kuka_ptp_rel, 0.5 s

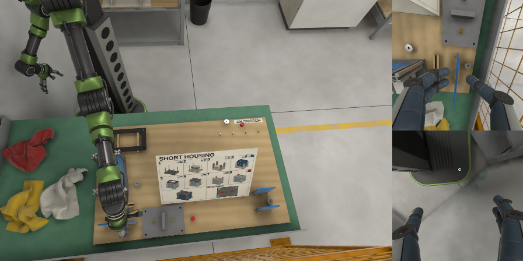R joints 1 -28 84 0 -95 -1, 128 -221 686, 0 0 -100, 100 0 0, 126, tips 0 -75 146, 12 74 147, -12 74 147. L joints 47 45 50 9 -55 166, 572 728 1007, 0 0 -100, 81 58 0, 30, tips 0 24 145, 12 -23 146, -12 -23 147. Torso joints 740. Base. Camera 538 953 2075, -39 -15 -91, -49 87 7

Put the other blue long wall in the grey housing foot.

L: PTP_REL {A1 0.01, A2 0.15, A3 -1.29, A4 0.14, A5 1.13, A6 -0.24}
L: GRIP(30.0)
